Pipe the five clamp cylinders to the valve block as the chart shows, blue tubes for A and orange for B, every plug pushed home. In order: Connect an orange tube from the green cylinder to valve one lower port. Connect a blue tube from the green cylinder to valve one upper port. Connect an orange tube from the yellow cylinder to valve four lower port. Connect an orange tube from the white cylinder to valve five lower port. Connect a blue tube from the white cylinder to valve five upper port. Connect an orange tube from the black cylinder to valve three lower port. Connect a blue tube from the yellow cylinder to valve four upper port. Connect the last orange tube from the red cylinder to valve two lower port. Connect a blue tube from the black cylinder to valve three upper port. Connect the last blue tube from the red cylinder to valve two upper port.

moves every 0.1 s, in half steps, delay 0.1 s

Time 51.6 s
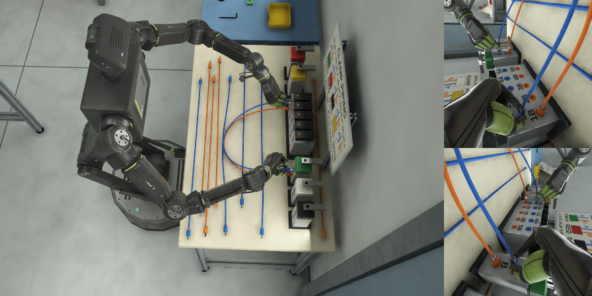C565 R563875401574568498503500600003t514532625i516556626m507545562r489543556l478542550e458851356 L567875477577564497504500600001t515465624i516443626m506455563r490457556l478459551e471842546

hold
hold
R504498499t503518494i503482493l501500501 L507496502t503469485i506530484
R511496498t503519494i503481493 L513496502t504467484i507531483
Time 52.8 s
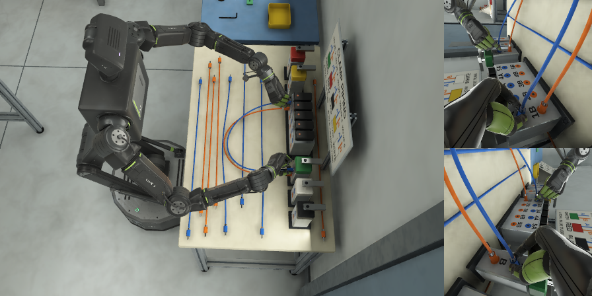C565 R566875401573568499502500600002t515534624i517555627m507545562r489543556l478542551e462849359 L570874477576565496505500600001t517465624i516443626m506455563r490457556l478459551e474841542

L519498507
hold
R513500494
R507498496 L512498505
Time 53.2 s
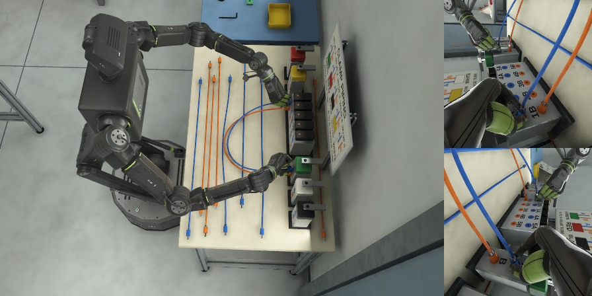C565 R566875401573568499502500600002t515534624i517555626m507545562r489543556l478542551e462849359 L570874477576565496506500600001t517464624i516443626m506455563r490457556l478459551e474841542

R502498499 L503498503
R497498500 L498498501
R494498500 L494498500
R493496501 L492498499
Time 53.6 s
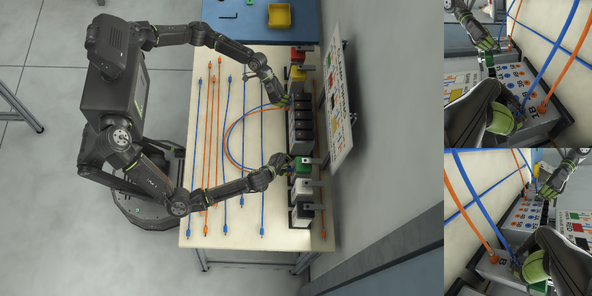C565 R566875401573568498502500600002t514533624i516555626m507545562r489543556l478542551e461849358 L570874477576564496505500600001t516465624i516443626m506455563r490457556l478459551e473841543

R493496501
Rt505528489i506471486
Rt504520493i504479491r500500499l500501499
Rt504521493i504478491
Rt504525491i505475489
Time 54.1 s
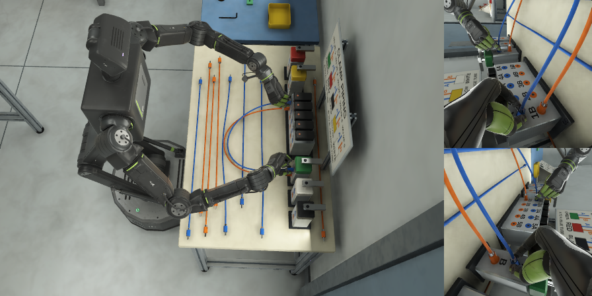C565 R566875401574568498503500600003t514533625i516555626m507545562r490543555l478542550e460850358 L570874477577564497504500600001t515465624i516443626m506455563r490457556l478459551e472842544

Rt503520493i504479491 Lt503475490i505526488
R493496501t501507498i501493498 L492496499t501491497i501509497
R491496502t500499500i500501500 L490496501t500501500i500499500
R490496501t500497500i499503500 L489498499t500503500i499497500
R490494501t501495500i500504500 L489496499t501504500i500496500
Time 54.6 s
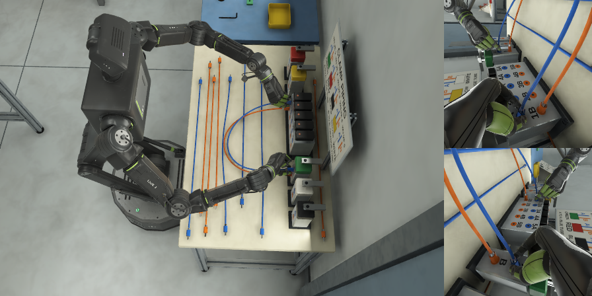C565 R565875401574568498503500600005t513531625i516557627m507545562r490543555l478543550e460850357 L569874477577564497504500600004t515467624i516441626m506455563r490457556l478459551e472842545

R490488501t502490499i499513498m500499505r500499502l501498503 L490488501t500508500i499491499m500501505r500502504l500500503
R490480501t501494500i499510499m500499504r500498506l501497506 L491478502t500507500i499493500m500501504r500501504l500501503
R479466500500504500500t501499500i500506499m500499507r501496506l501498507 L478466505500496500500t500503500m500501507r500502507l501502506
R463456497500508500500t500503500m500500503r500498506l500500504 L462458511500492500500l500501504
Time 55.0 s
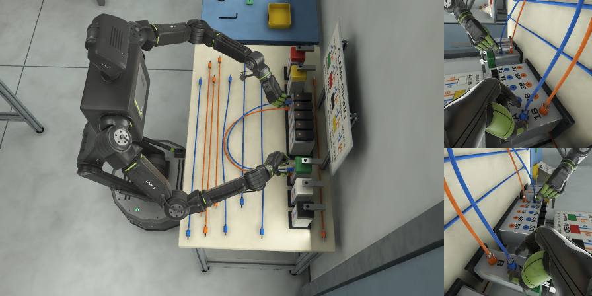C565 R562871401574568497504500600017t515524625i515568625m507544567r490541560l478540555e458849355 L566870478577564497503500600015t515475624i515433626m506456567r490459560l478460555e471840547

R441462493502516499500i500499500m500498505r500500504l500500503 L440462525500484500500i500501500m500499504r500500503l500500503
R426472490502526499500m500499504r500501503 L423474539500474500500t500499500m500499503r500500502l500500502
R419482488499532498500r500500502e440522470 L417484550500466500500m500500502r500500502
R419488485499536498500i500499500r500500502l501500501 L416490556499462498500m500500502
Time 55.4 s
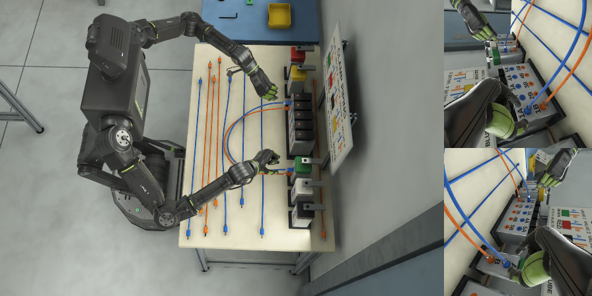C565 R548865398573567484521500598014t515526624i515568625m507543572r490540565l478540558e447852347 L551865486576564511486500599014t515473624i515433626m507456572r490459564l478460558e461841559

R426494484500538497500m500501502 L424496559500462497500m500500502r500500502l501500501
R435500482500538497500 L433500560502460499500
R441504480500538500500l500499501 L440504562500460500500
R445506479500540500500 L444506564500460500500
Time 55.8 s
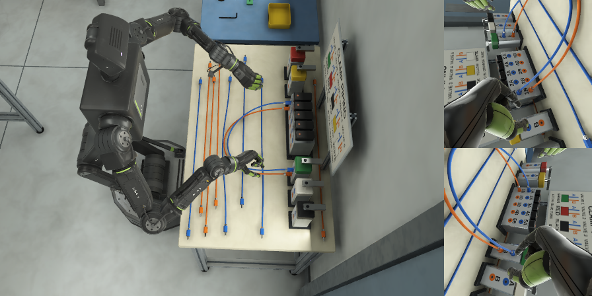C565 R534864394568565466545500590014t515526624i515567625m507543574r490540566l479540559e438856345 L537864498572563530461500592014t515473624i515433626m507456574r490459566l479461559e450844565

R445506479499540498500 L447508564502460499500
R445506479499540498500 L446508562502460499500
R446506477499538498500 L444508564500460500500
R446508477497538500500 L445508565500460500500
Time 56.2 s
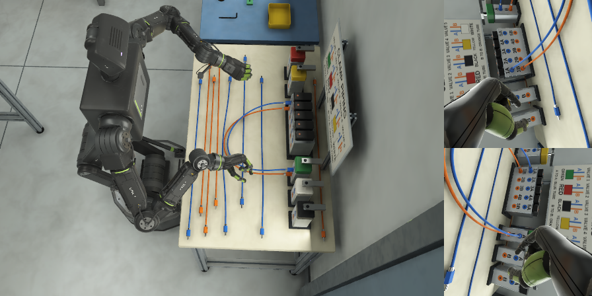C565 R522866389556565448569499573014t515526624i515567625m507543574r490540566l479539560e430863348 L525866513561562549436502577014t515473624i515433626m507456574r490459566l479460559e440845569

R446510477497540500500 L447506564503460500500
R446510477499540498500 L448508565503460500500
R446508477499540498500 L447508567502460499500
R446508477497540500500 L445508565502460499500
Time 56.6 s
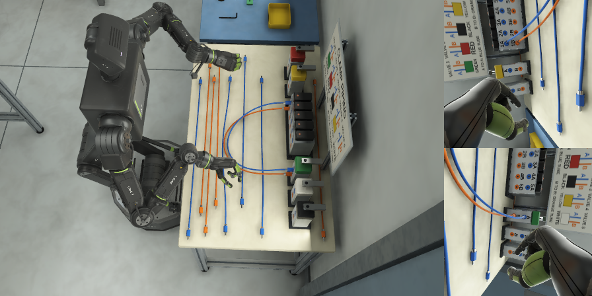C565 R510867383540563434587498550014t515526624i515567625m507543574r490540566l479539560e424869354 L514867528545562564417502556014t515473624i515433626m507456574r490459566l479460559e431844573

R448508476497538500500 L445508565501460502500
R448512476498538501500 L448508565501460502500
R452518478498538501500 L453516562501460502500e481486511
R459528480497538500500 L458528552500462500500
